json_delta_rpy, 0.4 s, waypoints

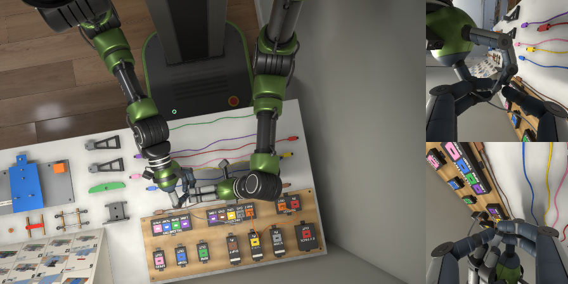R 501 -93 114, 56 38 -74, -83 33 -45, 4, tips 0 -11 129, 12 9 130, -12 12 130. L 504 -90 129, -2 -96 -29, -1 29 -96, 13, tips 0 16 130, 12 -15 131, -12 -14 131. Base. Camera 461 -22 1401, -7 2 -100, 17 98 0

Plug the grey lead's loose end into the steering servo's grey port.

{"right": {"position": {"x": 0.8, "y": -0.2, "z": -0.2}, "grip": 0.00, "thumb": {"thumb_x": 0.0, "thumb_y": 3.5, "thumb_z": -1.5}, "index": {"index_x": 0.0, "index_y": -1.1, "index_z": -0.8}, "middle": {"middle_x": 0.0, "middle_y": -6.0, "middle_z": -3.0}}, "left": {"position": {"x": 0.7, "y": -0.3, "z": 0.1}, "rotation": {"roll": -0.1, "pitch": 0.0, "yaw": 0.0}, "grip": 0.01, "thumb": {"thumb_x": 0.0, "thumb_y": -6.8, "thumb_z": 0.1}, "index": {"index_x": 0.0, "index_y": 6.5, "index_z": 0.1}, "middle": {"middle_x": 0.0, "middle_y": 6.4, "middle_z": 0.1}}, "base": {"forward": 0.2, "left": -0.1, "turn_left": 0.0}}
